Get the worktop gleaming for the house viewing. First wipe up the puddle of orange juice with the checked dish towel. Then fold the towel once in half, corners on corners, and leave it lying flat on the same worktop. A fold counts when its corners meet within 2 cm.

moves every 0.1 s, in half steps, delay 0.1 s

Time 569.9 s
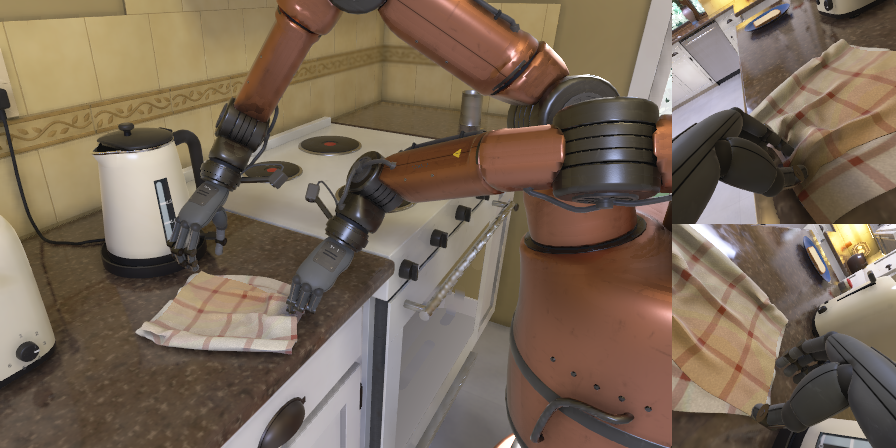C526 R447595420493600503445498416044t512511604i518567605m503567605r489568602e508494421 L485605401466593518543498590006t513474604i513447605m506464560r492466554e567537367

Li500501500
L500500500497500500500t500502500i500497500m499500501r500500501
L500498500494500502500i500496500e498508507
L501498502494500502500t500512500i499488500m500500502r500500501
Lt500525500i499476500
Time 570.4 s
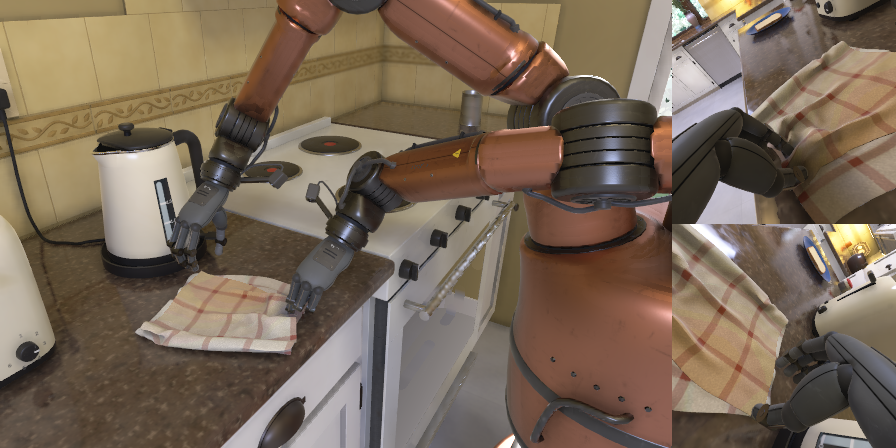C526 R447596420493600503445498416044t512511604i518567605m503567605r489568602e508494421 L485605401466593515543501590009t512475604i513445606m505463561r492466555e567538368

Lt500523500i500478500m500500501
hold
hold
hold
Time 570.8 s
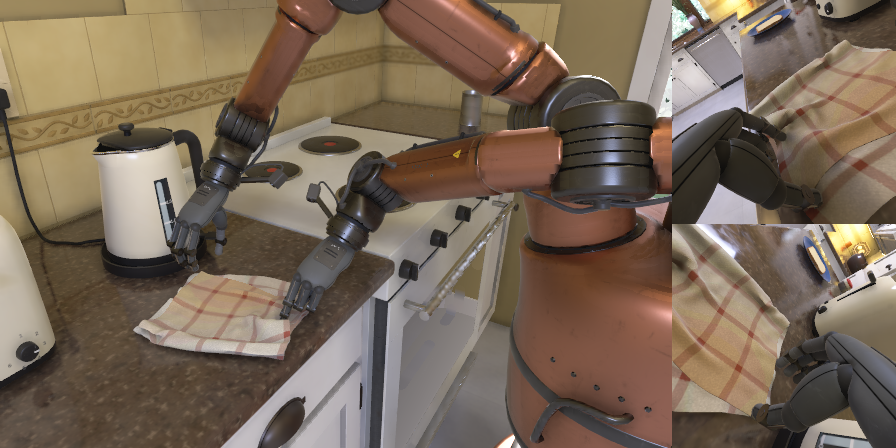C526 R447595420493600503445498416044t512511604i518567605m503567605r489568602e508494421 L485605401466593515543502590044t512499605i513422606m505464562r492466555e567538368

hold
L500488500
L502476499
L509466492499508498500
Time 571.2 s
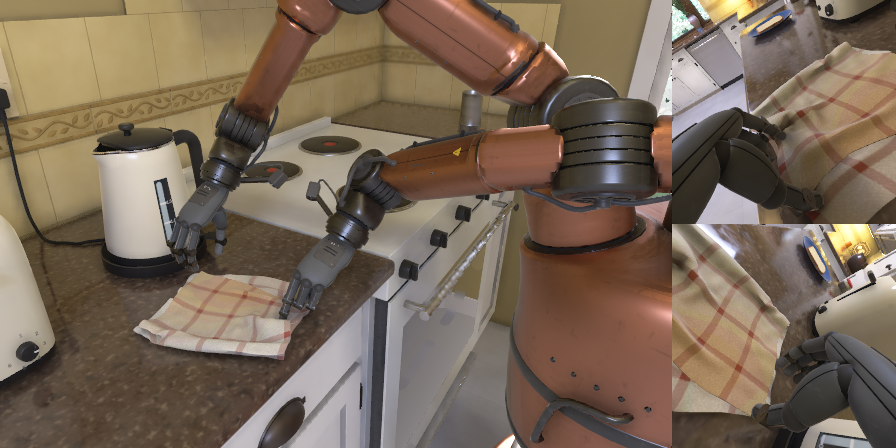C526 R447595420493600503445498416044t512511604i518567605m503567605r489568602e508494421 L485603401465593515542502591045t512500604i513421606m505464562r492466555e567537368

L520464486499516496500
L524472483499518496500
L524482485499516496500
L514492491500510497500
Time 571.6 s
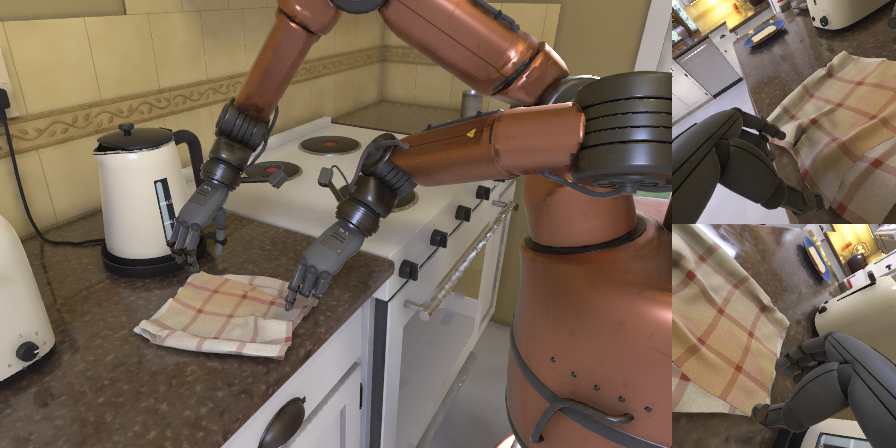C526 R447595420493600503445498416044t512511604i518567605m503567605r489568602e508494421 L489597399469594517550501586045t512500604i513421606m505464562r492466555e567530360

L505498496
hold
hold
R506498498t500512500i500488500m500488500r500488500 L499498496500506500500t500488500i500510500
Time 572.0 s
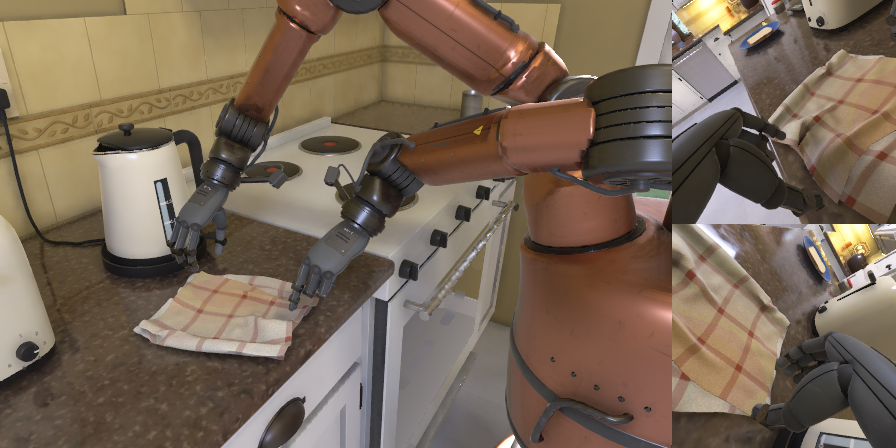C526 R447596420493600503445498416044t512511604i518567605m503567605r489568602e508494421 L490596398471594518554501584045t512500604i513421606m505464562r492466555e568528357

R513498497499498498500 L495498491500514500500
R523498494497496497500t500511500i500489500m500489500r500489500 L490496482498522501500t500489500i500510500
R532498492497494497500t500503500i500498500m500499500 L487494477497530500500t500491500i500510500
R538498490496494495500t501511497i500494498m500497499 L486494473499536498500t500491500i500511500e509500448
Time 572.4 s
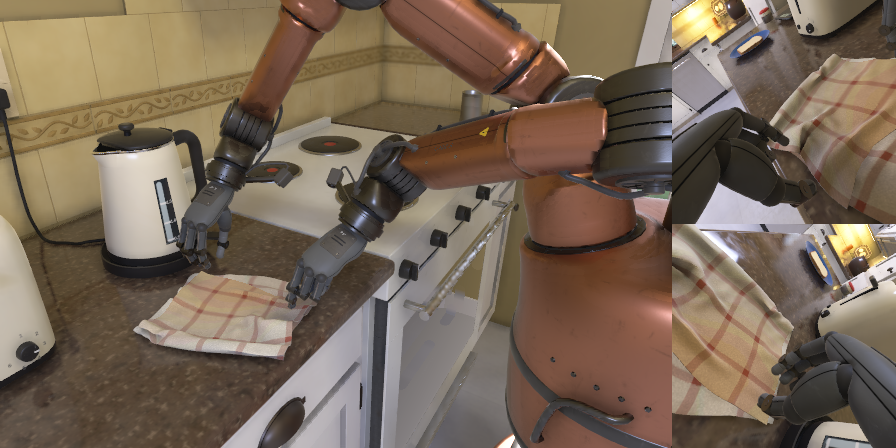C526 R451595419495600501447498415020t512522604i518555605m503555605r489556602e509493421 L489596395473594521564501577028t512488605i513432606m505464562r492466555e568527353

R541498490496494495500t500501500i500499500m500499500 L484494471500540500500t500492500i500506500
R541498490498494494500t501509498i500494499m500496499 L484494471500540500500t501498500i500505500
R542498489498494494500t500498501i500501501m500499500 L482494471499538498500t501492498i501513497m500500499
R544500484496494495500t500505499i500498500m500498500 L480496472499538498500t500496500i500504500m500499500
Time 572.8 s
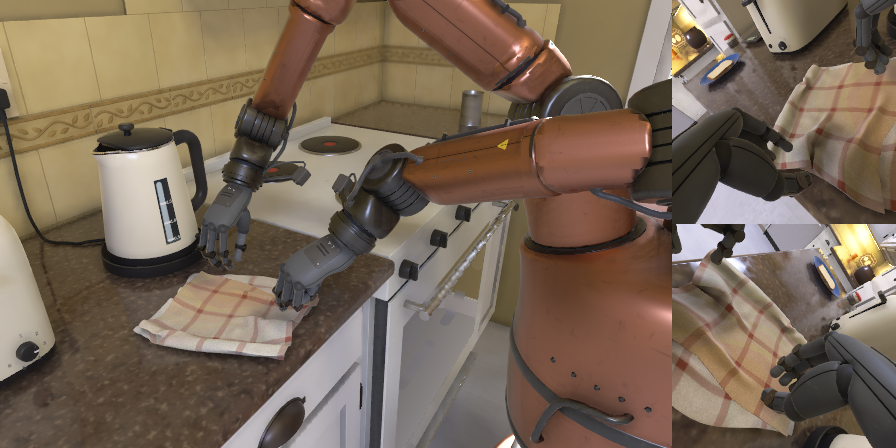C526 R459595417498600499451498413011t513529603i518551604m503553605r489554602e512490422 L486595389481594527583501555016t513481605i513442606m505464562r492466555e571527343

R552502478496492495500t499496502i500503501m500501501e511486494 L478500474500540500500t501489498i501511497m500500499
R561506471498492494500t499497501 L475504476500540500500t499500501i499496501m500500501
R569508461496492493500t500496501 L472506479498538501500
R572512459496492493500 L472510482498538501500t499504501i499494501
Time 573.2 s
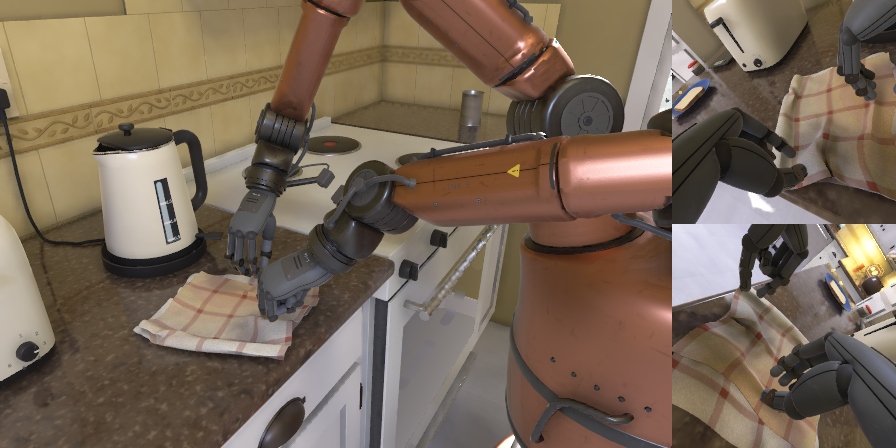C526 R472596411502600497456498410015t512526605i518553605m503554605r489554602e514486421 L481595384490595530596501529006t513474604i513448605m505463562r492466555e572529336

R566514461496492493500 L475514485497536500500t500502500
R553520467498492494500 L479522487497528500500
R536524478 L487530490500518500500
R520530489500498497500 L493536495500510500500
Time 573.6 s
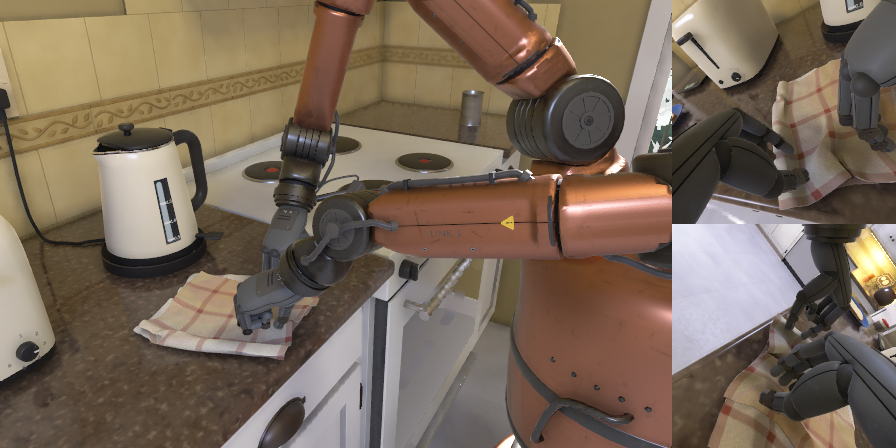C526 R483599404506600495460498408016t513525605i518554605m503554606r489554602e516484420 L476598381497595531600501508010t512477605i513445605m505463563r492466555e571538337

R507532496 L499536498
R500524500 L500530500
R500516500 L500520500
R501508502
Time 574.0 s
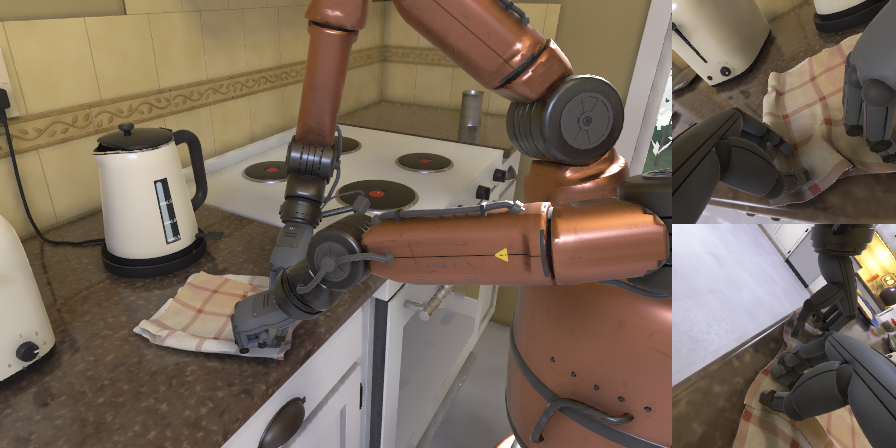C526 R486605402507600495461498408016t513525605i518554605m503553605r489554602e512488420 L475605381498595531600501504011t514477604i513445605m505463563r492466555e571544338

R501508504 L501514502
R502508512
R502506519 Lt498501500
R503506523
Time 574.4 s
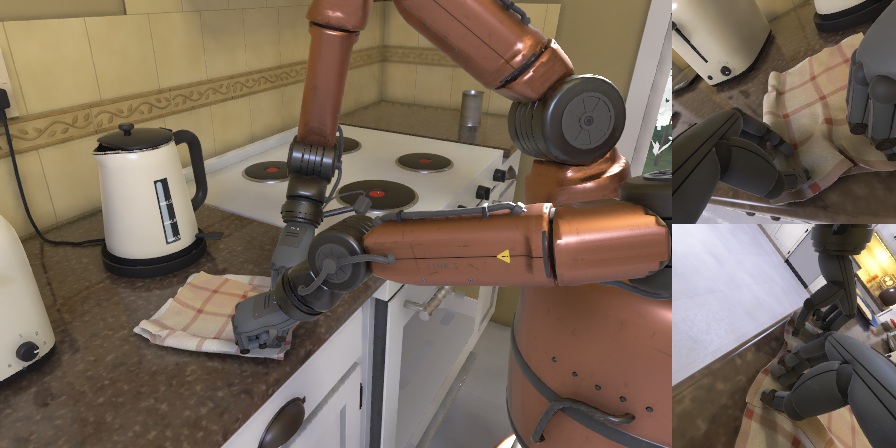C526 R486605403507600495461498408014t513527604i518554606m503554605r489554602e512489420 L475605380498595531600501504010t514477604i513445605m505463563r492466555e571544339

R502506524i500499500 Lt497501500
R503506526t499497501 Lt497501501
R502508524m500498500 Lt498498500i500502500m500500499
R502508522t499496501 Lt499494499i501506499m500500498r500500499
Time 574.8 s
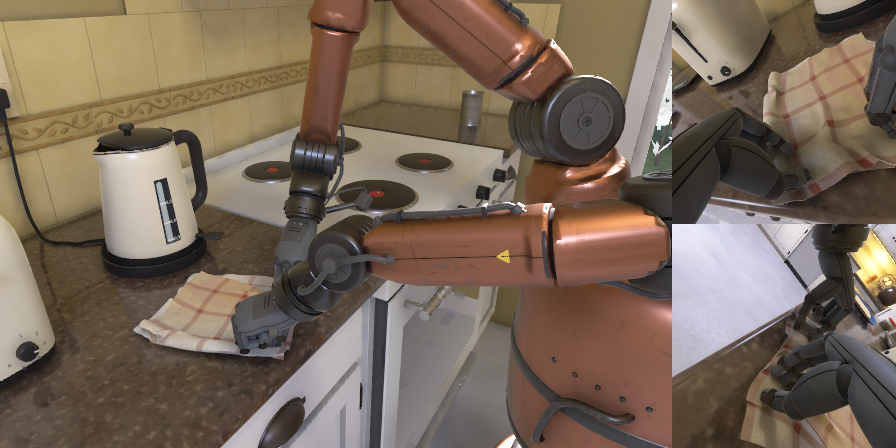C526 R487605407507600495461498408015t513527604i518554606m503555605r489554602e512489422 L475605381498595531600501504010t514477604i513445605m505463563r492466555e571544339

R501506520 Lt499490498i501509498m500500497r500500498
R501506514m501497499 Lt498494499i500506499m500500497
Rt499495500i499500499 Lt497498500i500501500m500500497r500500498
Rt499494500 Lm500500497r500500498
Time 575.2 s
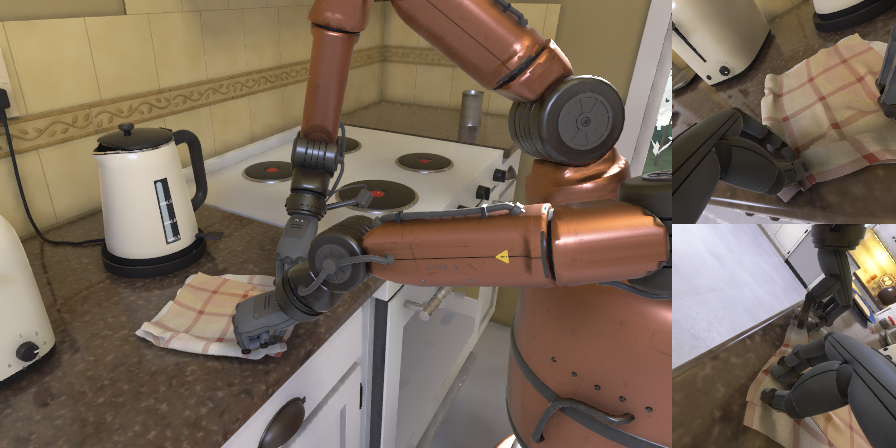C526 R487605410507600495461498408013t513528604i518553606m504554605r489554602e512489423 L475606381498595531600501504000t516470603i514453604m505463559r492466553e571544339

R501506504m500498500 Li500498501r500500498
Rt499489501i500504500m499503501r500503500 Lt496502501i499497501m500500499
R501506507t499489501 Lm500500501r500500501
R500506510t499490501m499504500 Lm500500502
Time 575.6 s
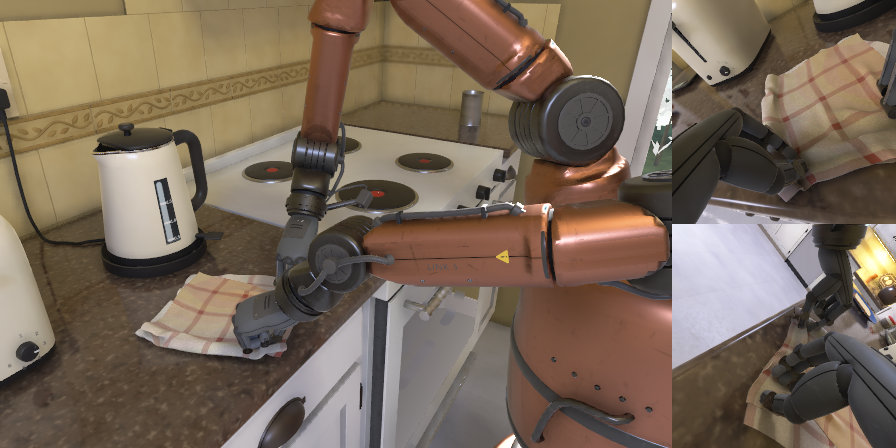C526 R487606410507600495461498408016t513525604i517554605m504553605r489555602e512489423 L475606381498595531600501504000t516470603i514453604m505463557r492466551e571544339

R500506516t499491502m500504501 Lr500500502
R501506520m500503501 Lm500500502
R501506520t500495501i501501501r500497500
R500508518t500503500i500498500m500498500r500495500 Lr500500501
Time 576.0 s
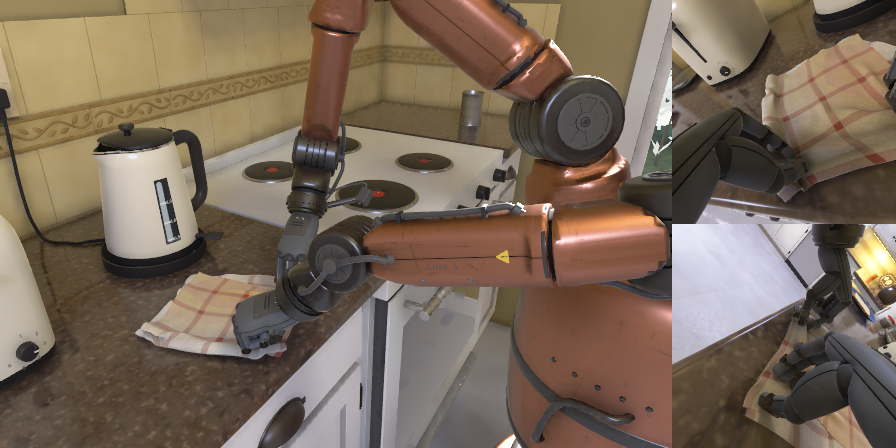C526 R488605412507600495461498408022t513523604i517557605m503558605r489557602e512489423 L475605381498595532600501504000t516470604i514452604m505463560r492466553e571544339

Rt500508498i500495499m500496499 Lm500500501
Rt500506499i500496499
Rt500502500r500498500
Rt500498501i500501501
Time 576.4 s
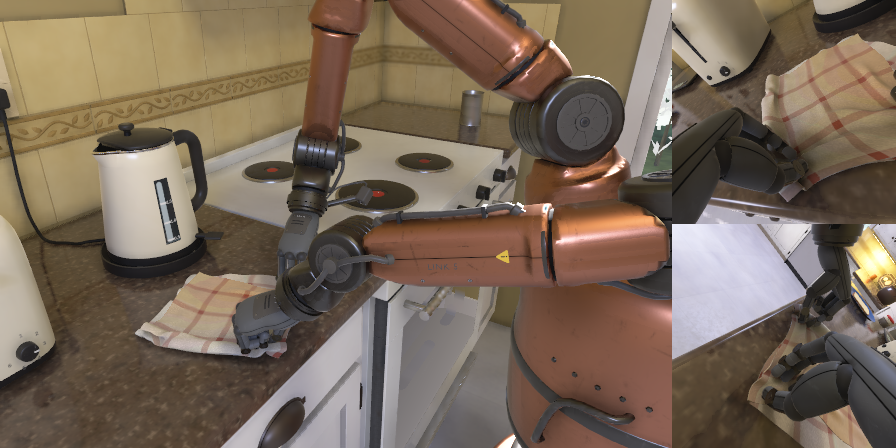C526 R488606413507600495461498408015t513529603i517554604m504559605r489553602e512490424 L475605381498595532600501504000t516470604i514452604m505463561r492466554e571544339

R501506507t500497501 Lt496503501i499497501
R499502506t500495500i500503500m500498500r500502500 L500508500t496505501i499495501m500500501r500500501
R499498506t499491501i500506500m500501500r500508500 L500506500t496509501i499491501
R500488500t499489501i500507500m500504500r500511500 L502498499t496511501i499489501m500500501r500500501
R500476497t499490501i500506500m500505500 L502490499t496508501i499492501m500500501e505498493
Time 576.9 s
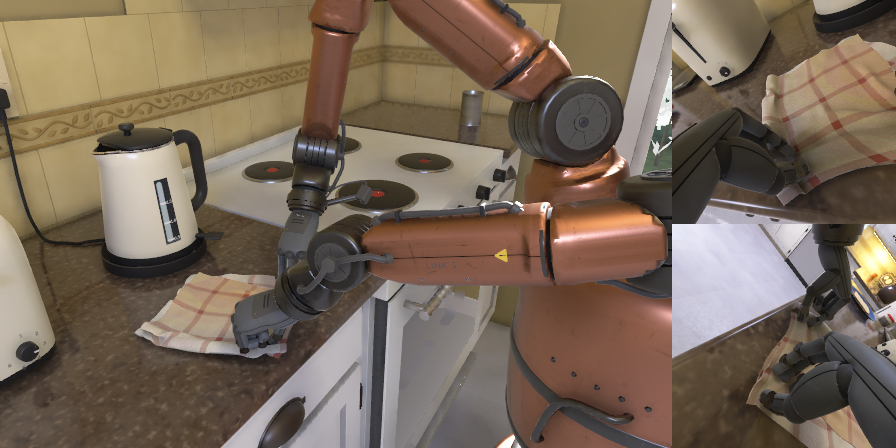C526 R488605414507600495461498408023t513523604i517558605m504559605r489556603e512490424 L475605381498595531600501504006t515474604i513447605m505463562r492466555e571544339

R501462494t500491500i500506500m500506500r500508500 L502472499t497511500i500491500
R496450498 L506452501t499506500i500496500
R484440508500502503500t500492500i500508500m500507500r500508500 L515434503498494501500t500511500i500489500
R467436517501506504500t500494500m500506500 L531428503498488501500
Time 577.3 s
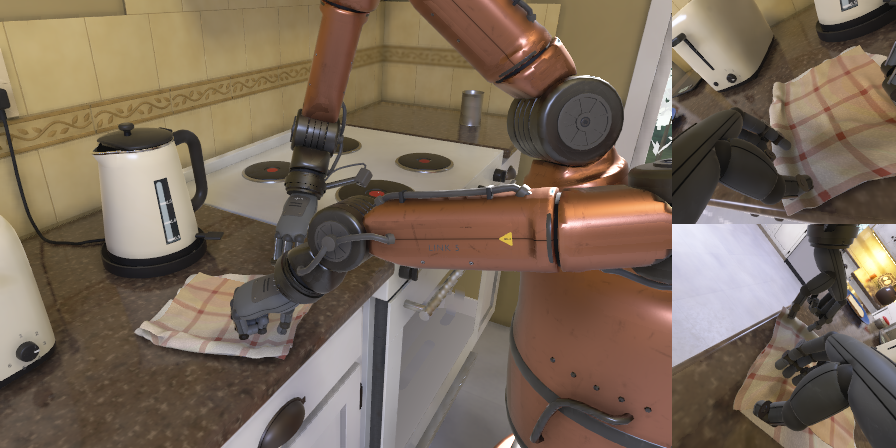C526 R487596414507600495461498408039t512513604i517565605m504565605r489566603e517484424 L476598381498595531600501504022t512485605i513437605m505463562r492466555e571541337

R447434523501508507500 L548426502498484501500e525420458
R432436530502510509500 L562430500497480503500i500498500
R429438533502512509500 L567434499496476501500
R430442531502512509500 L564438502497476500500
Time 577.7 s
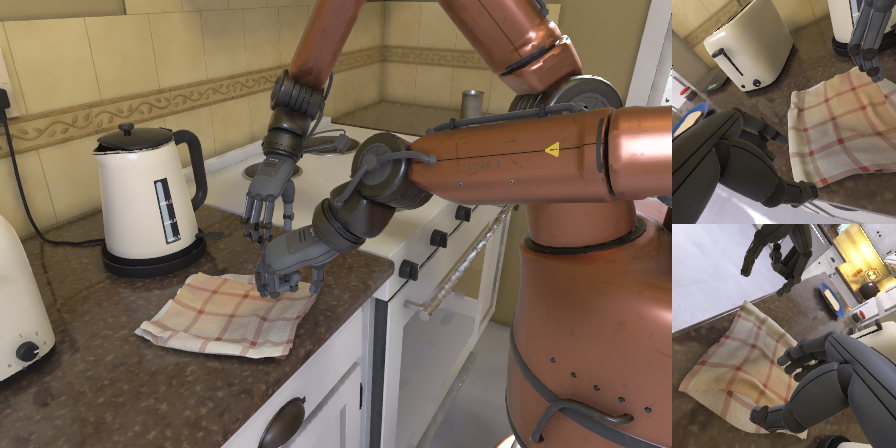C526 R475583419501600496455497411050t512508604i518571605m503571605r489571603e524478425 L487583381492596528598503517033t512492605i512429605m505463562r492466555e576524329

R445456524504508507500 L550454501497482500500
R466474515502506506500 L531470500500490500500
R482488507 L516486500500494500500
hold
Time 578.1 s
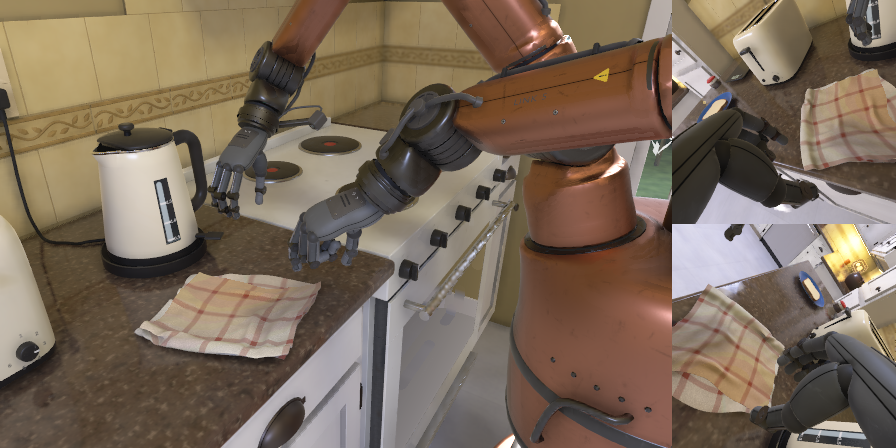C526 R465575423497600498450496413050t512508604i518571605m503571605r489571603e525477425 L495575381489596526596504528033t512492605i512429605m505463562r492466555e582511326

hold
hold
hold
hold
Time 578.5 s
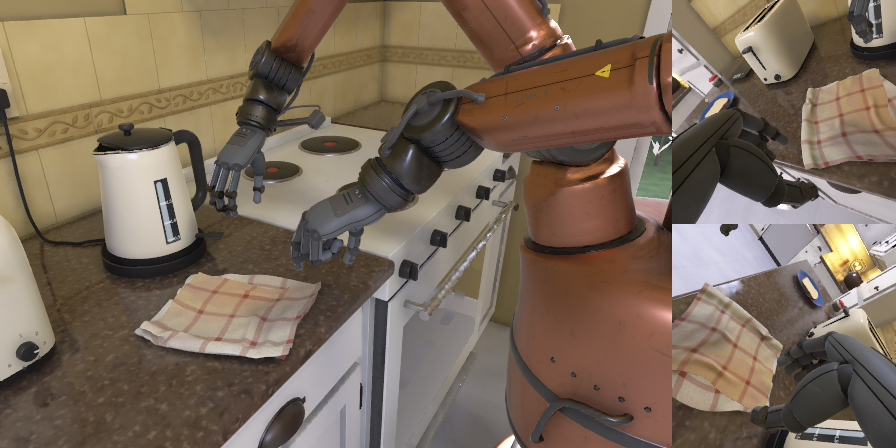C526 R464574424496600498450496414050t512508604i518571605m503571605r489571603e525477425 L496574381488596525595504530033t512492605i512429605m505463562r492466555e582510327

R500498500
hold
L500498500
hold
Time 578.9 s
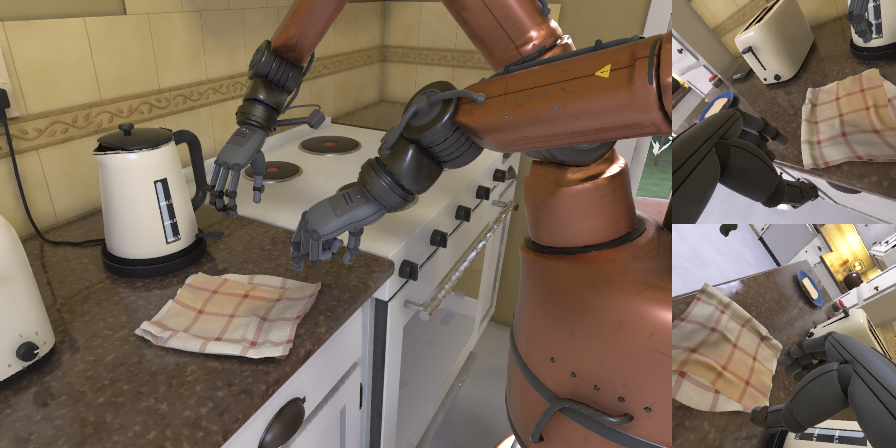C526 R464574424496600498450496414050t512508604i518571605m503571605r489571603e525477425 L496574381488596525595504530033t512492605i512429605m505463562r492466555e582510327

done
